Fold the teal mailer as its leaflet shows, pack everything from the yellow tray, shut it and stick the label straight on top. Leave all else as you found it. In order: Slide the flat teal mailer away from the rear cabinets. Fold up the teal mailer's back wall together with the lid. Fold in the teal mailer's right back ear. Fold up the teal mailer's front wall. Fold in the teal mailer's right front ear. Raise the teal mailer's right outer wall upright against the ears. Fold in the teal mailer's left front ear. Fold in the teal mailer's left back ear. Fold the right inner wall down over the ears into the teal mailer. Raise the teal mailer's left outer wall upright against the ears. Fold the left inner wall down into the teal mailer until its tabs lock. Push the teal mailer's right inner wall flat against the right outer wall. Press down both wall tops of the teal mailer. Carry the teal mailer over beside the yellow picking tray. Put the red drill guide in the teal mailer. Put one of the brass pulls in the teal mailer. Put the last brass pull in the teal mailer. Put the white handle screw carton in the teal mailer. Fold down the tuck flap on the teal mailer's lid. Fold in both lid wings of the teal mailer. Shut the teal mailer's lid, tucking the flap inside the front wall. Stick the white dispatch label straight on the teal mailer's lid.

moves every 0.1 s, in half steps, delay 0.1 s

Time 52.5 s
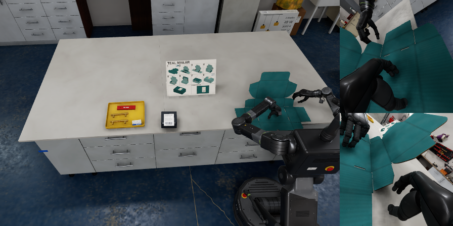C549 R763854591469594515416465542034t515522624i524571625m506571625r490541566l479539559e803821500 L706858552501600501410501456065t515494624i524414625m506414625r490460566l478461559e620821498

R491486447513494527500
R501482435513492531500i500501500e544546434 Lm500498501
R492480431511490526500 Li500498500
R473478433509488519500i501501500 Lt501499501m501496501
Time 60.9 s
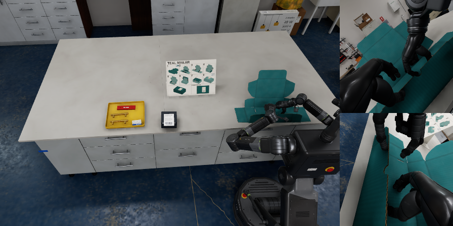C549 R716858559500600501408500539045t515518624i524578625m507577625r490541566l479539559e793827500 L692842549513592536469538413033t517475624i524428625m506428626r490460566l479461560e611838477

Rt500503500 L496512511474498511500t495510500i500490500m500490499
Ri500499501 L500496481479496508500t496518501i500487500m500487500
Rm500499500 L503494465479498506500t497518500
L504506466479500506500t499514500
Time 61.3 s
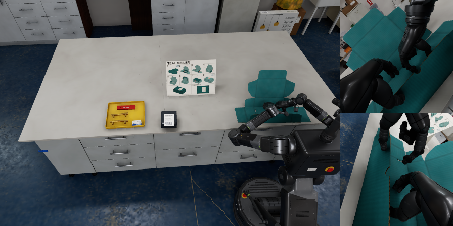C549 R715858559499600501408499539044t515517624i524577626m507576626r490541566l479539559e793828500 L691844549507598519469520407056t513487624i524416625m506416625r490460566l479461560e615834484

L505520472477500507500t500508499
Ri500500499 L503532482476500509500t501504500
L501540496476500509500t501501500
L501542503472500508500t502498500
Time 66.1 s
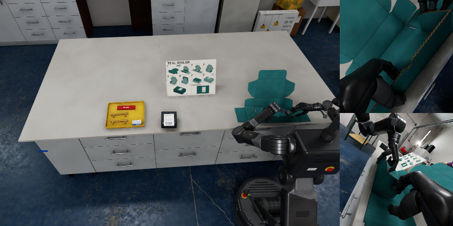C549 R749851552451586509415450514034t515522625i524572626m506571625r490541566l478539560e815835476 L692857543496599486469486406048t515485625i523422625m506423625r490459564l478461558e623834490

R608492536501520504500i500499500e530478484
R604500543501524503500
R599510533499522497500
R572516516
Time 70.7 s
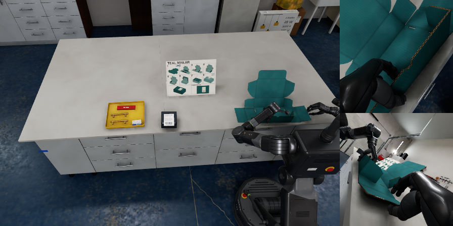C549 R779854558431568524436427523025t515521624i524561626m506563626r490541566l478539560e818837470 L692857543496599486469486406047t515485625i523423625m506424625r490459564l478461559e623834490

R478512497502500507500i500494500m500495500e490508497
R476498497503500511500i499494500m500494500e491510495
R482484497505500512500t500495501i499495499m500494499e494508494
R482468498503500509500m500494500e499506496
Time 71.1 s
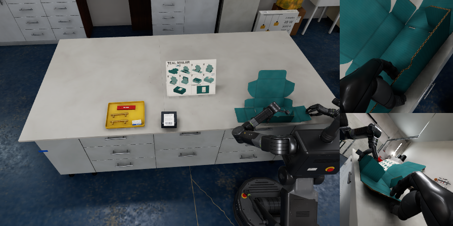C549 R776856558428565525439424522015t515526623i524554626m506556626r490541566l478539560e816839469 L692857543496599486469486406048t515485625i523423625m506423625r490459564l478461559e623834489

R479458500t500506500i500497499m500498499
R483466501t501518497i498493498m500495497r500500498l501500498
Rt503530491i497488495m499490493r500500497
Rt504532487i496486493m499488492r500500497l501501497 L495526490
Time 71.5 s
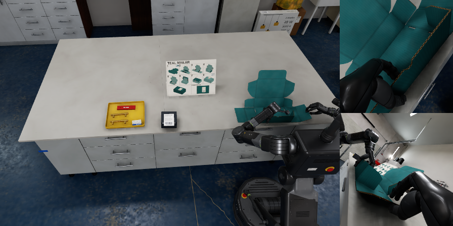C549 R773849558426562526442421520007t515527624i523549625m506551624r490541566l478539559e816839468 L692857543496599486469486406048t515486625i523423625m506423625r490459564l478461559e623834490

Rm499489493r500500497
Rt503527488i495486493m499486493r500500497l501500497
Rr500500497l500500498
Rr500500497l500500498
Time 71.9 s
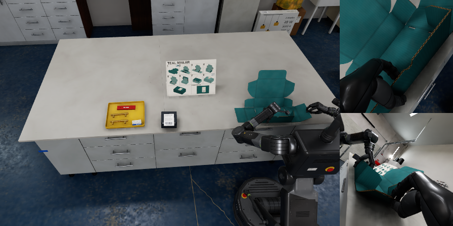C549 R773849558426562526442421520000t515534622i523545624m505549623r490540562l479540556e816839468 L692857543496599487469486406048t515486625i523422625m506423625r490459564l478461559e623834489

R499500502t504528487r500500497l500500498
hold
Rr500501497l500501498
R499498502
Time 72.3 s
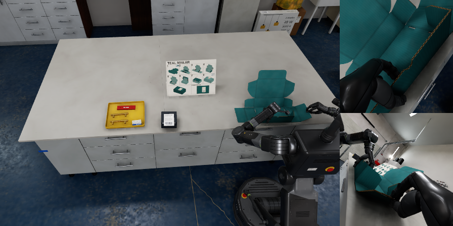C549 R773849558426561526442421520000t515534623i523545624m506548623r490540559l479540553e816839468 L692857543496599486469486406048t515486625i523422625m506423625r490459564l478461559e623834489

hold
Rr500501499l500501499
R489476503497498491500
R468438502493496477500
R444408504489496467500r499501499
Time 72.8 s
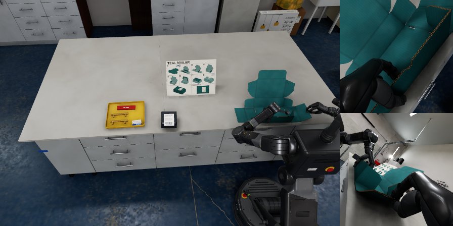C549 R773848558426563525441422521000t515534623i523544624m506548623r490542556l478541551e817839469 L692857543496599486469486406049t515486625i523422625m506423625r490459564l478461559e623834489

R428404503488498465500
R444438504490500472500t502515495i497494497m499493496r500501500
R486492504495500488500t501500500i500501500m500499499r501499500
R517538505499500502500t501499500m500500499
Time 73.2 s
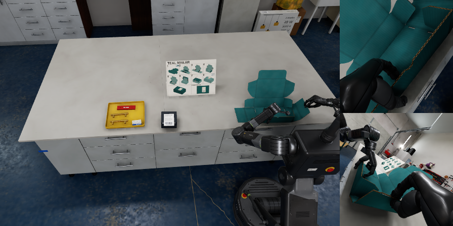C549 R762833558441579519425438524000t515534623i523544623m507549624r490542556l478542551e822830474 L692857542496599488470487406051t516487625i523420625m506423625r490459564l478461559e622834489

R522550505502500513500t501499500i501502500m500501499
R502540501505500518500t501499500i501503500m500502500
R483524501507500523500t501498499i501503500m500503500e479532487
R466510500509498526500t500492500i501514501m500513501r500499502l500499503
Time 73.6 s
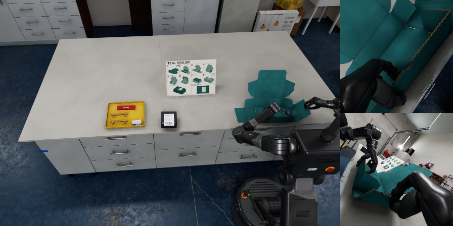C549 R765840558437575520429434523003t515530623i523546623m507550624r491541556l478542551e820833472 L692857543496599486469486406049t515486625i523422625m506423625r490459564l478461559e623834489

R458502499509494530500t500486501i501521502m500519501r500499506
R446506498509492532500t500485501m500517501r499499505l501498506
R439520500509490532500t501489501i499513501
R450536499504490522500t502496500r500500503l500500503
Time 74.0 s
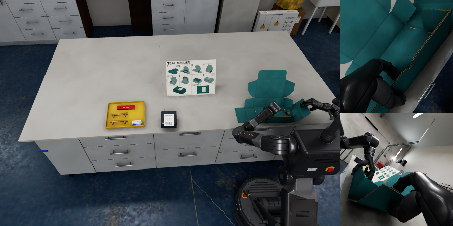C549 R758840558423560523442420517037t514514624i525565625m507568625r491540560l478540555e813840471 L692857543496599486469486406049t515486625i523422625m506423625r490459564l478461559e623834490

R472546502500490506500t503503500r500500503l500500502
R507546504495494488500t503505500r500500504l500500502
R526550504494494473500t503518500i499493499m499496499
R544546506492496466500t504532496i498485497m499490497r500501500l501500498
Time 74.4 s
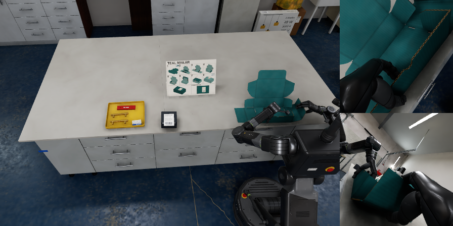C549 R754847558418555520447416512051t513507624i524574626m507571625r490540563l478539558e807843474 L692857543496599486469486406048t515486625i523422625m506423625r490459564l478461559e623834490

R561536505491496462500t503541490i498479494m499485494r500500497
R559524506492498466500t501527493i498482495m500489496
R536514505t499487504i501510503m500510504r500501504l500500502
Ri501515503m500510503l500500502
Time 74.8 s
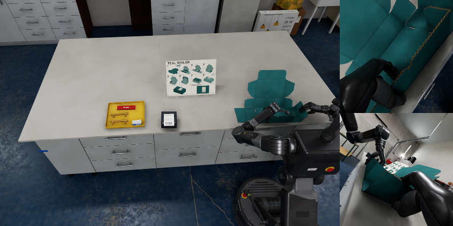C549 R764854558432572515430430515002t517545617i523560622m506564623r490539561l479539556e813837475 L692857543496599486469486406048t515486625i523423625m506423625r490459564l478461559e623834490

Ri501514502m500508502r499502507
R499500502i500508501l500500501
Rm500501500
Ri499500500r500501502
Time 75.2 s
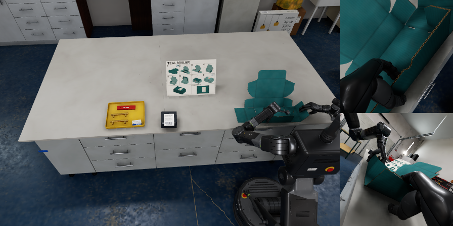C549 R766855559434574514428433515037t515523625i524576626m507575626r490540567l479539559e814836476 L692857543496599486469486406048t515486625i523423625m506423625r490459564l478461559e623834490

R496500501t500496500i500500499m499501500r500501501
R485500502501498504500m500500499
R472500504501498511500t500494499m500501499
R461498503503498518500t500493500i500502500m500502500e480514502
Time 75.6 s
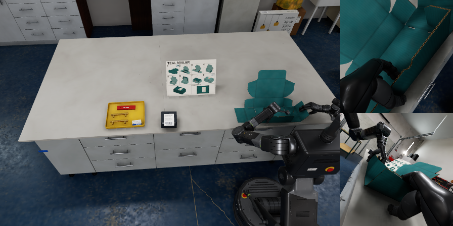C549 R766855559434573514428432515040t515521624i524578625m506575626r490540568l478539559e814837476 L692857543496599486469486406048t515486625i523422625m506423625r490459564l478461559e623834490

R460498502504500520500t500493500m500503500r500501500
R460498500504500522500t500492500i499503500m500503500
R461498498504500520500t500492500i499502500m500503500r500501500
R461498498503498516500t500491500i499502500m500503500
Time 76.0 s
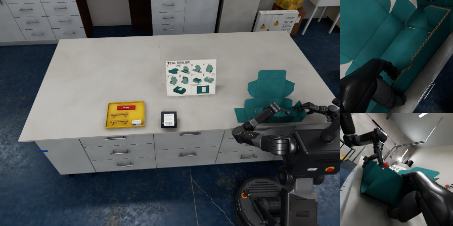C549 R759853559425564516438423513049t515515624i524581625m506578625r490541567l479539559e810840476 L692857543496599486469486406048t515486625i523423625m506423625r490459564l478461559e623834490

R463496499501498509500
R471490497501496509500r500500499
R483486495501496511500i500498500m500501500
R490490497501496511500t502508500i500499500m500497499
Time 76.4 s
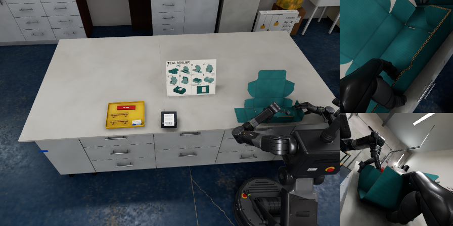C549 R753851559420557517444418512061t514506624i523584625m506581625r490541567l479539559e806843476 L692857543496599487469486406050t515487625i523422625m506423625r490459564l478461559e622834489

R494494498t502520500i500495500m500493499r500500498l500500498
Rt503531497i500491500m500489498r500500497
Rt503534495i500488499m500489497l501500497
Rt503528496i500490499m500495498r500500497
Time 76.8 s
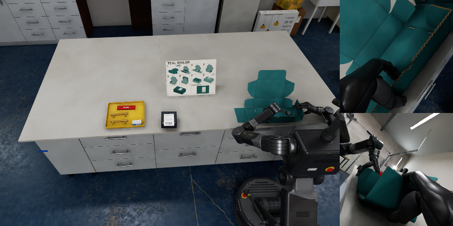C549 R753850558417553516448415511056t513508624i523583625m506574624r490541564l478539558e805843476 L692857543496599487470486406051t516488624i523421625m506423625r490459564l478461559e622834489

Rt503521498i500493500m500501500r500500497l501501498
Rt503516499i500498501m500506502l501501498
Rt503512499i500500501m500506502r500500497l500500498
R490492499503496505500t503509500i500500501m500506502l500500498
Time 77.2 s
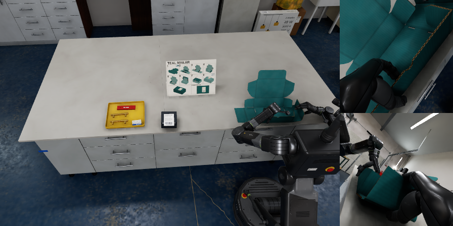C549 R753850558417553516448415511053t513509624i523582625m506571623r490541561l479540555e805843476 L692857543496599487470487406051t516488624i523421625m506423625r490459564l478461559e622834489

R485482500503494511500t503508500m500504501r499501498
R479470500503490516500t503507500i500499500m500503500l500501500
R469464499503486511500t503511500i500498500m500501500r500501501
R458462499501484503500t503519499i500495500m500497499
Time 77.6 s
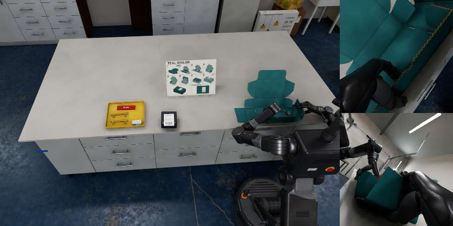C549 R751847558414549514452413508061t513505624i523584625m506578625r490541559l479540553e804843477 L692857542496599488470487406053t516490624i522421625m506423625r490459564l478461559e622834489

R446464500499484489500t504528498i500492500m500493499r500501500
R439474500498484480500t505541493i499484499m500488497l500500499
R437486499499486477500t506551488i498478498m499485495r499501498
R448498500500490481500t506551487m499490496r500501498l500501498
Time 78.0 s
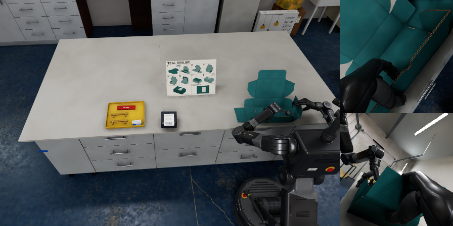C549 R745839558416554506447416503058t514504624i524584625m506571624r490542559l478541553e803840482 L692857543496599487469486406048t515486625i523424625m506424625r490459564l478461559e622834489

R463508499499492491500t505550488i499479498r500501498
Rt504546490i499483499m500497500e494500505
Rt503540493i499486500m500500502
Rt503534495i499490501m500503502
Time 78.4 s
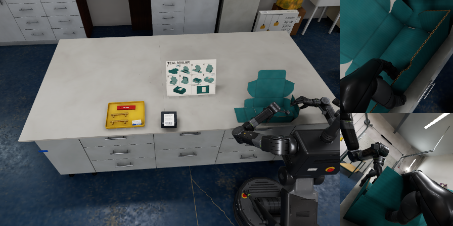C549 R740837557421562503438421501052t514506624i523581624m506565621r490543557l478542552e803837486 L692857543496599486469486406048t515486625i523423625m506423625r490459564l478461559e623834489

R487518500t502524498i500493501
R494514500499498510500t501508500i500496500m500499499
R502510501498498518500t500499500i500497499m500497498
R508504500497498522500i500498500m500498499
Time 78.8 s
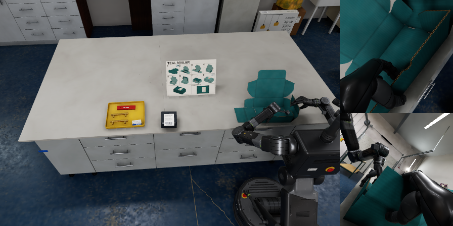C549 R740837557421561502439421501057t514504624i523585624m506569623r490543556l478542551e803837486 L692857543496599486469486406048t515486625i523423625m506423625r490459564l478461559e623834490

R511500499499498523500t501500500i500499500m500500499
R506496500500500519500t501500500i500501500m500502500
R502494501502500515500t501498500i500504500m500508501r500499502l500499501
R498494499500500515500t501496500i500511501m500520503r500497504l500500503
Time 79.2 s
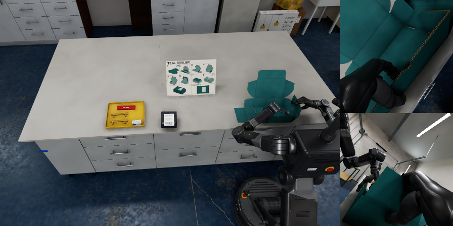C549 R742837557414550502450414501060t514501624i523584624m506568621r490543556l478542551e801839484 L692857543496599486469485406047t515486625i523424625m506424625r490459564l478461559e623834490

R498492499500500515500t501492500i500516502m500524504r500498507l500499504
R498494499500500513500t501493500i500509501m500520502r500500504
R498494499501500511500t501495500r500500503l501498504
R496494501500498508500t501499500i500498500r500500502
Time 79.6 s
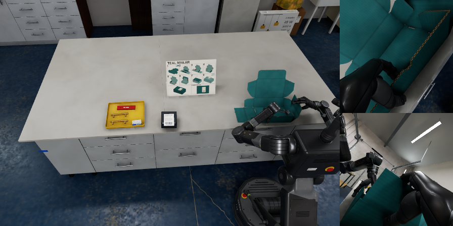C549 R742835557409542502458409501089t515492624i524600625m506593625r490541562l478541555e799841484 L692857543496599486469485406047t515486625i523424625m506424625r490459564l478461559e623834490

R489494501t501502501l501499503
R481494500t501504501r500500502
R477494499501500498500t501506501r500500502
R477496499t500506501m500501500l500500501
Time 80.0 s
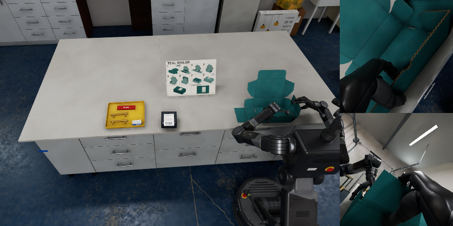C549 R741834557408539501461408501092t515490624i523598625m506596625r490540565l479539559e798841485 L692857543496599486469485406047t515486625i523424625m506424625r490459564l478461559e623834490

R484496499499500497500t500506501
R489496501t500506501
Rt501507501
Rt501507502
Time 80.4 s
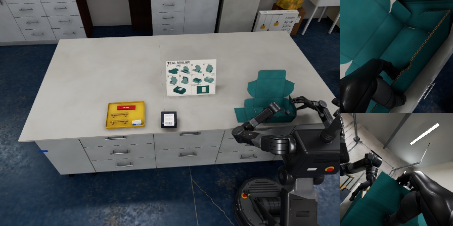C549 R738834557409541501459409501090t515492624i523598625m506597625r490540566l479539560e797842485 L692857543496599486469485406047t515486625i523424625m506424625r490459564l478461559e623834490

hold
hold
Rt500506501
Rt500504501i500499500m500498500
